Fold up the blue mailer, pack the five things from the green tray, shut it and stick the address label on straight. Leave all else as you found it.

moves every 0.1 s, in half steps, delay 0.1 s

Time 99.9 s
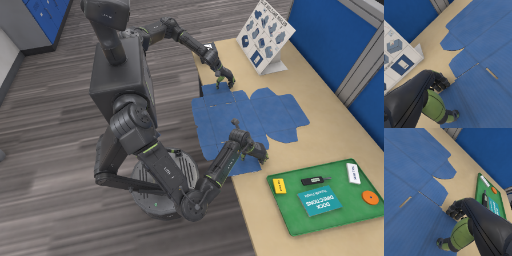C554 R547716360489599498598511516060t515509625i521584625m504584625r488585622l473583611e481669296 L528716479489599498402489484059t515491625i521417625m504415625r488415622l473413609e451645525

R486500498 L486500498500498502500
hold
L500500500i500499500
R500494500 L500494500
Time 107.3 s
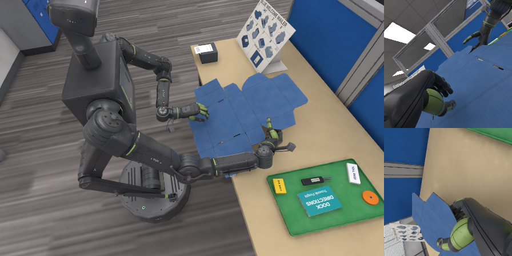C554 R576693390509488599564577504060t515509625i521585625m504584625r488585622l473584611e480676331 L502712420568572511429569488013t515468625i521440625m504440625r488439622l472437609e445679487

L580458485502500484500e539480478
Ri500499500 L588480488502500484500e535484474
R498496500 L583506494502500486500e525492473
L555522498501500490500e513500477
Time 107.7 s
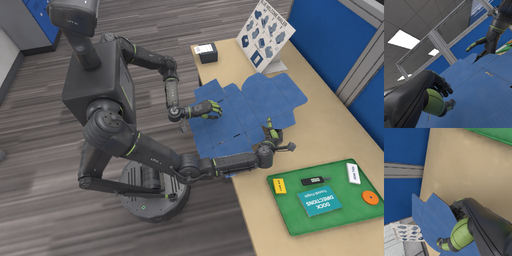C554 R576693389509488599564577504060t515509625i521585625m504584625r488585622l473584611e479676331 L521707418575564513436576489012t515467624i521440625m504440625r488439622l472437609e452676481

L522530501
L502534500
L498536500
L498538502
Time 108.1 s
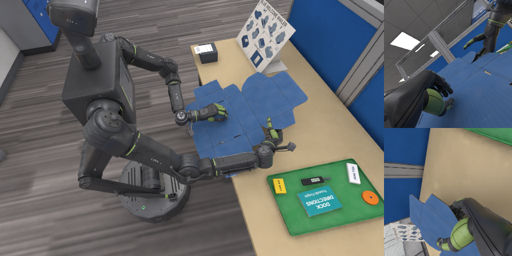C554 R576693389509488599564577504061t515509625i521586625m504584625r488585622l473584611e479676331 L524714417577563513438578489005t514460622i521440625m504440625r488439622l472437609e451678478

Ri500497501 L500538502t501508503
L500530502t501514505
Lt500520507
Ri501495500 Lt500525508
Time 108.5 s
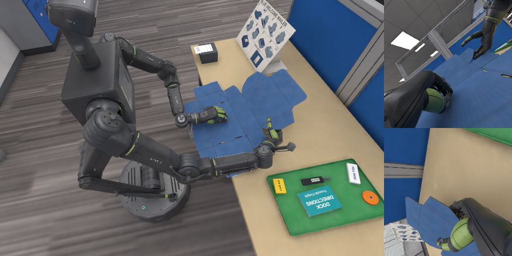C554 R576693389509488599564577504061t515509625i520586626m504585625r488585622l473584611e480676331 L524717417577562512439578489000t515451619i521440625m504440625r488439622l472437609e450679477

Rm500498500 L500514502502500502500t501528508
Lt501531507
Ri500495500 Lt501532506
Lt502533505
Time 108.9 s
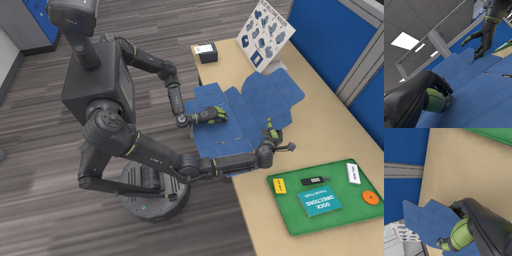C554 R576693389509488599564577504060t515509625i521585626m504585625r488585622l473584611e480676331 L525717417577562513439578489001t515456622i521440625m504440625r488439622l472437609e451679477

Ri500496499 L496520502t502534504
Lt502536504
L494524501t502537504
L494522501t502539504
Lt502540504
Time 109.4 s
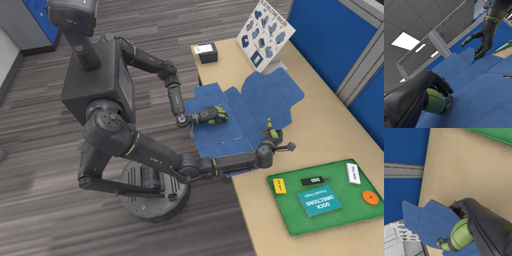C554 R576693389509488599564577504059t515509625i521583625m504584625r488585622l473584611e480675331 L525717417578561513439579489003t515458621i521440625m504440625r488439622l472437609e451679477

Lt503541504
R494500501503498494500 Lt503541504
R484506500506494481500 Lt503542504
R476508499510490471500i500498501 Lt503542504
R472508499512488469500 Lt503543504
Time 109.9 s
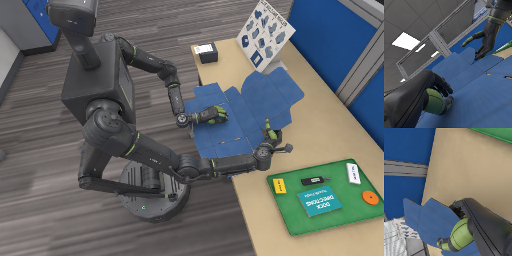C554 R573694389503483599573568509060t515509625i522585625m504584625r488585622l473584611e478678332 L525716417578561513440579489004t516459622i521440625m504440625r488439622l472437609e451679477

R468502498510486467500
R466490494508486467500
R464484494506484468500i499495500
R463480491506484468500i499494500 Lt504542502
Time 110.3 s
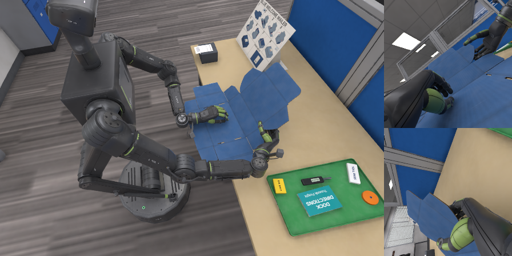C554 R566692388489479597586548520061t515509625i522586626m504584625r488585622l473584611e475680333 L525716417578561513440579489005t515460623i521440625m504440625r488439622l472437609e451679477

R463478491504484468500l499503498
R463480491500486468500 Lt504541502
R463484491498488468500 Lt504541503
R463484491496488465500i500495499m500501500
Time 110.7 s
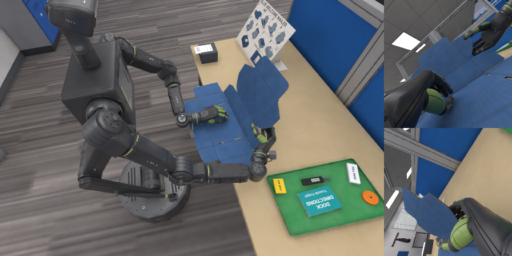C554 R558688385475483595592526529060t515509625i521584626m504584625r488585622l473584611e473682332 L525716418578561513440579489005t516460622i521440625m504440625r488439622l472437609e451679477

R463486491496488465500 Lt504542503
R463488491496488467500
R461490491494490467500i500498500e482510480 Lt504542503
R461492491490494467500
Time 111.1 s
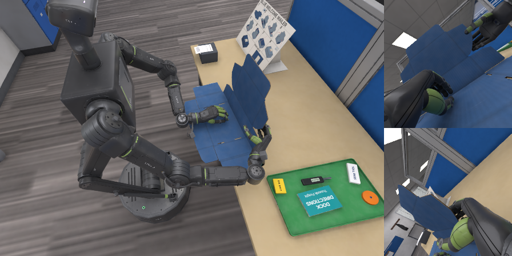C554 R550686383465495593594503535059t515509625i521582625m504585625r488585622l473583611e469685329 L525716418578561513440579489005t516460622i521440625m504440625r488439622l472437609e451679477

R461494491488496466500i500499500
R461494491490496467500
R468496494491496473500i500499501
R484498498
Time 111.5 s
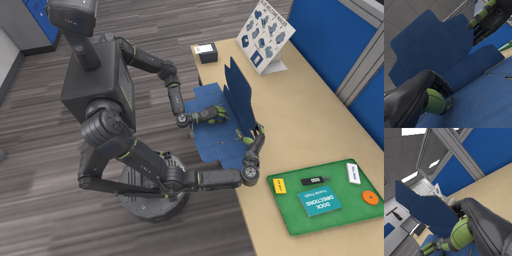C554 R542686381464512592591484538060t515509625i521583625m504585625r488585622l473583611e464688325 L525716418578561513440579489005t516460622i521440625m504440625r488439622l472437609e451679477

Ri500499501 Lt504542503
hold
hold
R494502499498496486500
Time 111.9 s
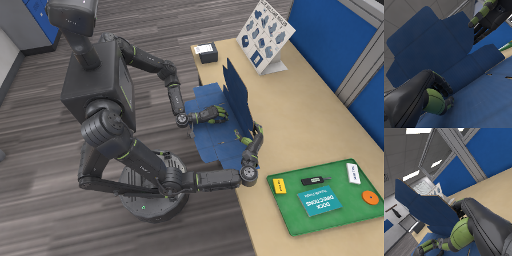C554 R542686381463513592591483538060t515509625i521584626m504585625r488585622l473583611e463688325 L525716418578561513440579489005t516460622i521440625m504440625r488439622l472437609e451679477

R490506497494492469500i501498499
R491508495492490463500
R491506495492492463500
R491506495492492463500
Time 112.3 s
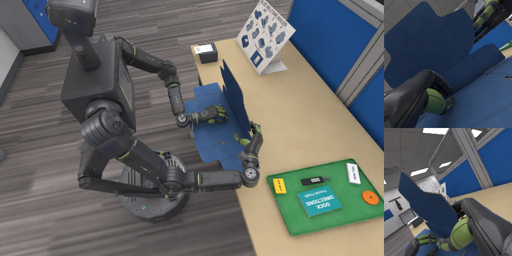C554 R540688380463527589582463545060t515509625i522585625m504585625r488585622l473583611e465687325 L525716418578561513440579489005t516460622i521440625m504440625r488439622l472437609e451679477

R489508495492492465500
R491508495492492465500i499498500
R490508497492492465500 Lt503542503
R490508497492490465500i499497500
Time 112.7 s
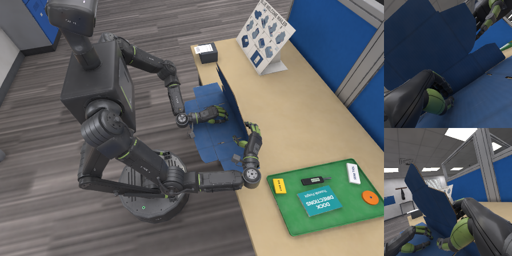C554 R538690379468542585566446552060t515509625i521585625m504585625r488585622l473583611e465687325 L525716418578561513440579489005t516460622i521440625m504440625r488439622l472437609e451679477

R490508497492490465500
R492508497492492463500 Lt502542503
R492508497492494463500
R492508497492494465500i500497501
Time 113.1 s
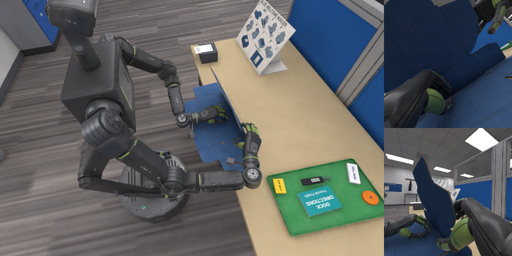C554 R536693378477555580546433559060t515509625i521585625m504585625r488585622l473583611e466686324 L525716418578561513440579489005t516460622i521440625m504440625r488439622l472437609e451679477

R494510497492494465500
R494510497494494463500 Lt501541503
R494508499494494463500
R494508499492494463500
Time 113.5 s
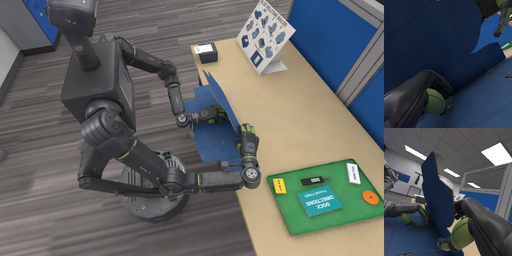C554 R536695377490564576524427564060t515509625i521584626m504585625r488585622l473584611e465687323 L525716418578561513440579489005t516460622i521440625m504440625r488439622l472437609e451679477

R496510500492494465500
R496510500494494465500 Lt501541503
R496510500494494463500
R496510500492494463500 Lt500541503
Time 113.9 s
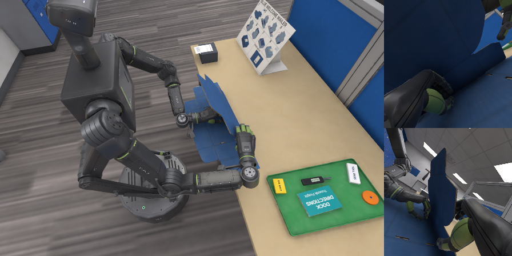C554 R535697377506568573501427568060t515509625i521584626m504585625r488585622l473584611e463688323 L525716418578561513440579489005t516460622i521440625m504440625r488439622l472437609e451679477

R496510500492494467500i501498499 L488522499
R498510504484494482500 L472498497502492504500e499504494
R499508508474496499500 L455476493502484504500e497508488
R499506508467498506500i501499500 L457496493502488504500e492514485
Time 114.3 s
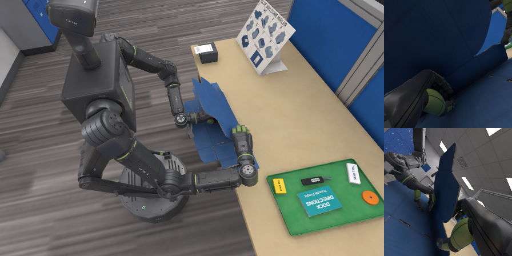C554 R536700377513576564488437577059t515509625i521583625m504585625r488585622l473584611e463687322 L521713417577562517440578486020t517475625i521440625m504440625r488439622l472437609e451680476

R497506508467496508500 L468528496t498525500
R499508510469496508500i500500501 L482534500t498521500
R499510510473498507500 L488526501t497523501
R493514505483498504500 Lt497525501
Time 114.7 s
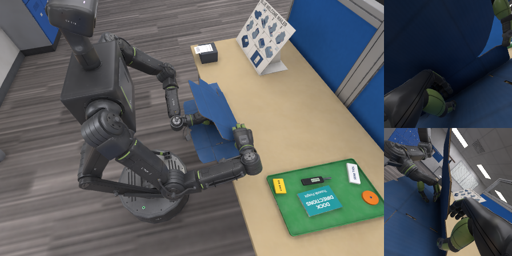C554 R535703378507589545489455589060t515509625i521584626m504585625r488585622l473584611e468684320 L518714416576562519440579484014t517469624i521440625m504440625r488439622l472437609e450681475

R486518500 Lt497525502
R482522498i500499500 Lt496525502
R484522498 Lt497516502i500501500
R488518501i502498500 Lt499499500i500504499m500500499
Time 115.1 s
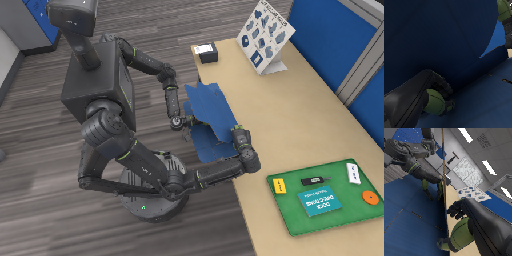C554 R533706377506589544489457589061t515509625i519587625m504585625r488585622l473584611e465685320 L518715416576562519440579484009t516465624i521440625m504442625r488439622l472437609e449682474

Ri502496500 Lt500492497i500506498m500501499
Ri503495500 Lt499496499i500504499m500499500
R494510503 Lt499501500i500501500
R494508503i503494500 Lt499505502i500498501m500498501
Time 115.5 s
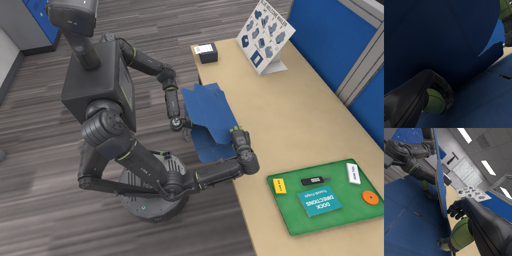C554 R533706377506589545489456589061t515509625i520587625m504585625r488585622l473584611e465685319 L517717416576563519439578485000t516458622i521445624m504443624r488439622l472437609e449682474

Lt499506502i500498501
R496506503498500498500i503493500 Lt499507502i500497500m500497501
R502500502511500495500 Li500498500
R508492503527502493500i502493501 Lt498508502i500498500
R514484502535502492500
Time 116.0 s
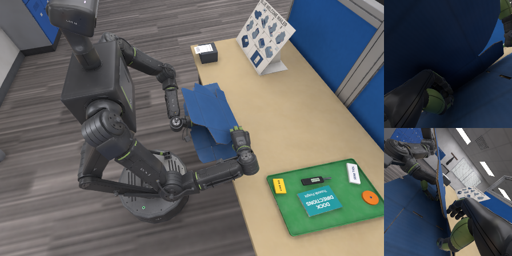C554 R533706378508586550489451586061t515509625i522585625m504585625r488585622l473584611e464687321 L517716416575563519439578485002t517459622i521442625m504441625r488439622l472437609e449682474

R516480500535504492500i500495500 Lt498509503i500498501
R514482502529504497500l500499500 Lt498510503
R506490503516502502500i500499500l499503499 Lt497512503
Ri500501500 Lt497513503
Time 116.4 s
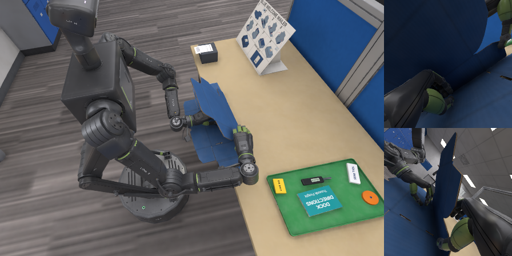C554 R537702378512572568490432573058t515509625i522580625m504585625r488585622l474582611e464687324 L517716416575563519439578485005t516460623i521439626m504440625r488439622l472437609e449682474

R498496502i500502500 Lt497514503
Ri499503500 L498498502500500500500t497515503
R498498502i499503500 Lt497516503
Ri499502500 Lt497515503
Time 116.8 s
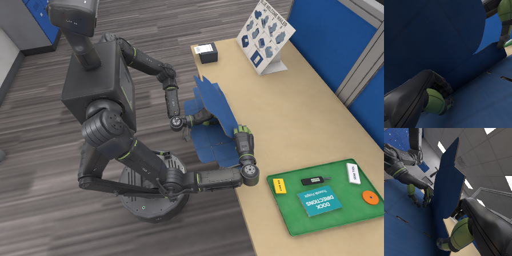C554 R537702378512571569490432572059t515509625i521582625m504585625r488585622l473583611e464687324 L518715416576563519439578485008t516463623i521439626m504440625r488439622l472437609e449682475

Ri500502500 Lt497515503
Lt497515503
hold
R500496502504502502500i500501500 L496510503t497516502
R502494504505502505500 L493516505
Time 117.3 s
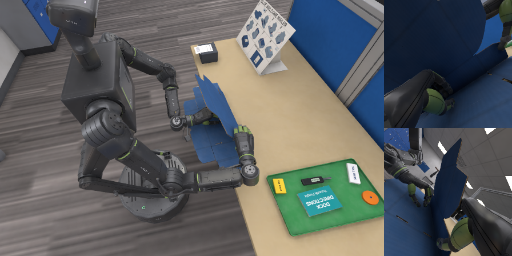C554 R537702378512571569490431572060t515509625i521584625m504585625r488585622l473583611e464687324 L518715416576562519440578485010t515465624i521439626m504440625r488439622l472437609e449682474

R505492505506502515500 L493518505t497517502
R508488503507504527500i501501500 L493516505502500504500
R508488503506506533500 Lt496521503
R508490503506506535500 Lt496522504
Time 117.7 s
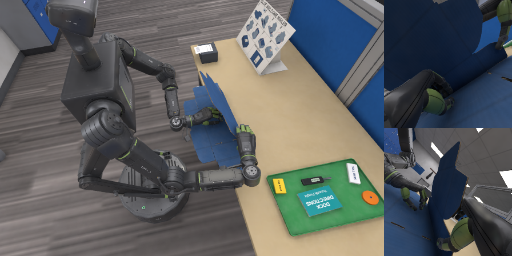C554 R538700379504568573503427568060t515509625i521585625m504585625r488585622l473583611e466686325 L517716416576563519439578484006t516461623i521439626m504440625r488439622l472437609e449682475

R508490503506506537500 Lt495524504
R506490503506504537500 Lt495525504
R506492503506504537500 Lt495526503
R508490503506506535500i500499500 Lt495527503
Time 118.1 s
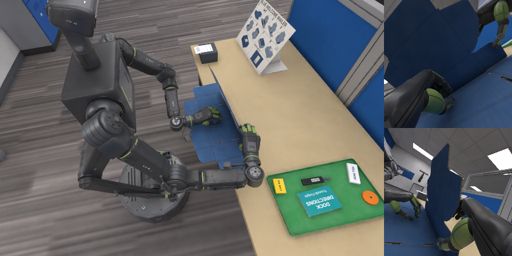C554 R539699379487563576526428564061t515509625i521585625m504585625r488585622l473583611e469684327 L517716416576563519439578484007t516462624i521439626m504440625r488439622l472437609e449682475

R510490503506506535500 Lt495527503
R510492503506506537500 Lt495528503
R507492505506506537500 Lt494529502
R507492505508504535500i500499500 Lt494530502
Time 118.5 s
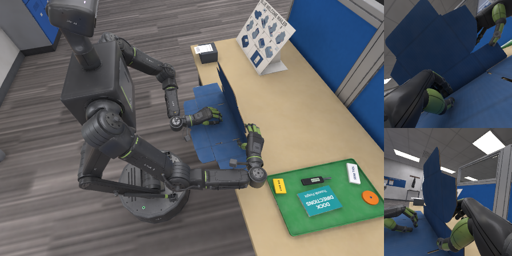C554 R541697380474554580548435559060t515509625i521585625m504585625r488585622l473583611e471683328 L517716416576563519439578484007t516462624i521439626m504440625r488439622l472437609e449682475

R510492503508504535500 Lt494531502
R512492503506504535500
R511492505506504535500i500499500 Lt494531502
R511494505506504535500 Lt494532502
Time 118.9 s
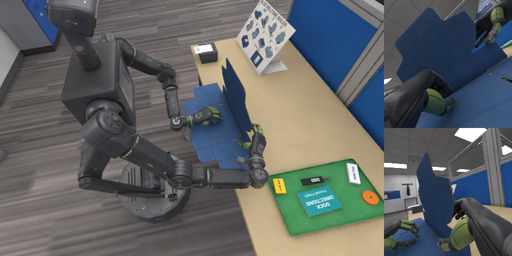C554 R543695381464540584566447554060t515509625i521585625m504585625r488585622l473583611e474681329 L518715416576562519440578484009t516464623i521439626m504440625r488439622l472437609e449682475

R511494505506506537500 Lt493532502
R511494505506506537500 Lt493533502
R511494505508504535500
R511492507508504535500 Lt493533502
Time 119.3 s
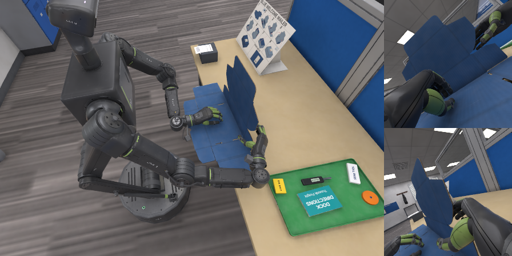C554 R546694381457524587580465549060t515509625i521584625m504585625r488585622l473583611e476679331 L518715416576562519440578484009t516464623i521439626m504440625r488439622l472437609e449682475

R509492507506504537500 Lt493534502
R509494505506504537500
R511494505506506535500
R511494507506506535500
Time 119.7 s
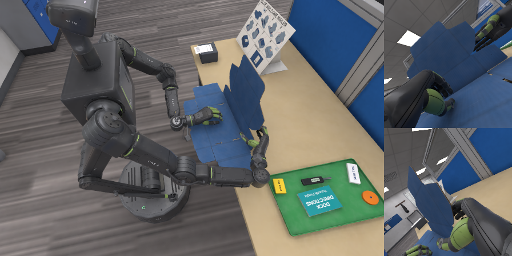C554 R549692382455507589588486545060t515509625i521584625m504585625r488585622l473583611e476679332 L518715416576562519440578484010t515465624i521439626m504440625r488439622l472437609e449682475

R516496504506506535500
R525496497506508535500
R527494475493506521500
R525492447476504501500 Lt493534501
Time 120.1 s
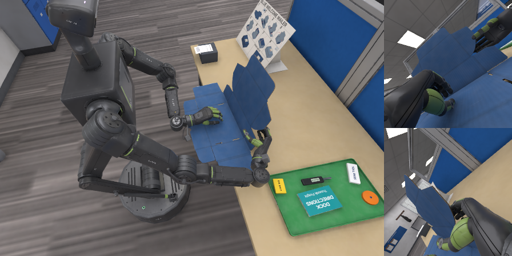C554 R553691382460492591591508541060t515509625i521584625m504585625r488585622l473583611e478677331 L518715416576562519440578484010t515465624i521439626m504440625r488439622l472437609e449682475

R521492426467502488500
R517492422465500486500
R513492445473500491500
R504494480
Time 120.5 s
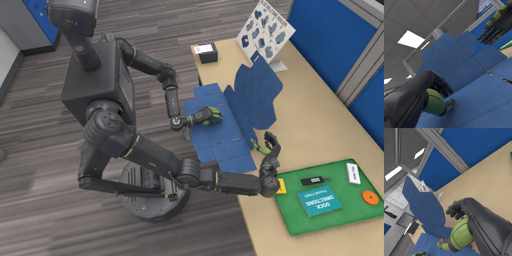C554 R558690366461516591592511537060t515509625i521584625m504585625r488585622l473583611e481671322 L518715416576562519440578484010t515465624i521439626m504440625r488439622l472437609e449682475

hold
R498498504
hold
hold
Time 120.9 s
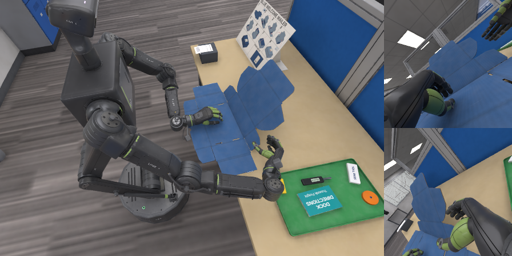C554 R559690365461519590592511537060t515509625i521584625m504585625r488585622l473583611e481671322 L518715416576562518440578484010t515465624i521439626m504440625r488439622l472437609e449682475

L495494509499502510500t493543499i500491500m500490500r500491500l500491500
L496470514496506518500t495554495i500479500m500478500r500484500l500480500
L502472516491506525500t497561489i500470500m500473501r500469500l499472499e509472541
L504490519486506533500t500556482i500469500m500470501r500470501l500473495e508472537
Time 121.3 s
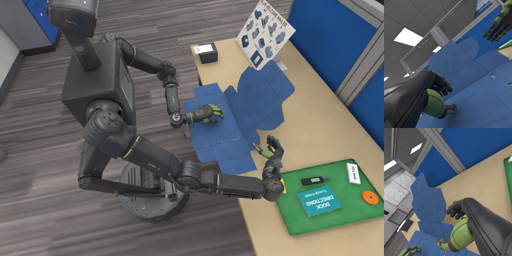C554 R559690366461518590592511537060t515509625i521584625m504585625r488585622l473583611e481671322 L518710418571568515434573483049t513489626i521425626m504425625r488427622l472423610e450678481

L504500519484504534500t501546482m500476500r500479500l501482495
R494498499498500498500 L502506518486504537500i500490499m500485499r500487499l501491496
R478500499487500494500e473522475 L508494517486504531500t501504498i500496499l500494497
R458502501475500489500e449538456 L508488517485504528500t500492504
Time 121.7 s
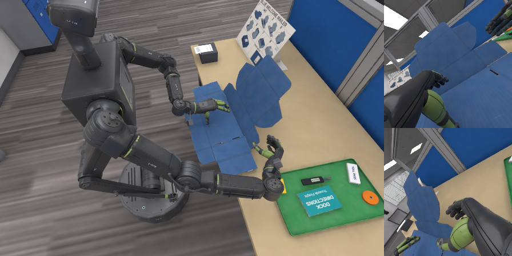C554 R558690365462521590592511537060t515509625i521584625m504585625r488585622l473583611e478673319 L519710421552586504417551478096t516530615i521399626m504398626r487399622l472400605e451673488

R445504503469500488500 L506488517485502528500t499486507
R441504503467502486500 L506488517484502530500t500484507
R441504503465502486500 L508490515486506531500t500487505e507468523
R441504503465500486500 L506494517489510527500e507466525
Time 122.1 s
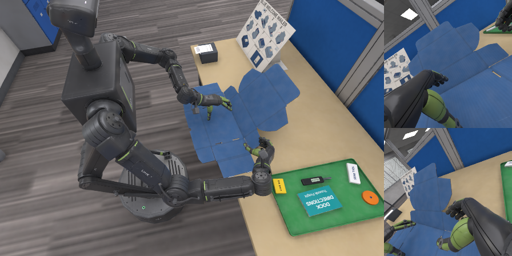C554 R547693365466545582594511533060t515509625i521584625m504585625r488585622l473583611e465680308 L520708424531595493407528476096t515515622i521397625m504397625r487397622l472398604e452667493

R441504505465500486500 L504494515496518518500t500497501
R441506505465500486500 L501498512503528508500
R441504503467500486500 L499498510506534503500
R441506503467502488500 L497498508508536501500
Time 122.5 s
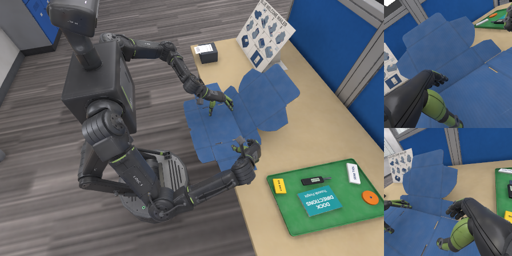C554 R535695365472569567595509530060t515509625i521584625m504585625r488585622l473583611e455680298 L521708426518598488402517491096t515510624i521397625m504397625r487397622l472398604e451661499

R441506509465502486500 L497500508508536501500
R442506515465502486500 L497502508506536501500
R439510521472506481500 L495502507506536501500e500468520
R438512527479510475500 L495502505508536499500e502466518
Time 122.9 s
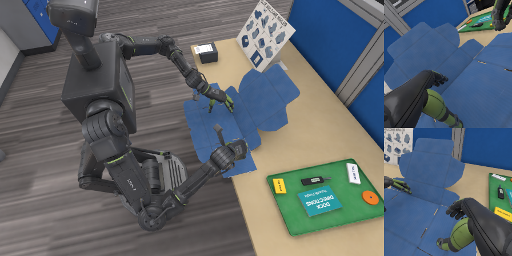C554 R523698367482586547597506525060t515509625i521584625m504585625r488585622l473583611e448679293 L520709428514599489403515519096t515510624i521397625m504397625r487397622l472398604e450655504

R436510533481514472500 L495500505508536499500
R435510539483514470500 L495502507508536501500
R437510541484514468500 L495500505508536501500
R439510541484516468500 L497500506508534501500
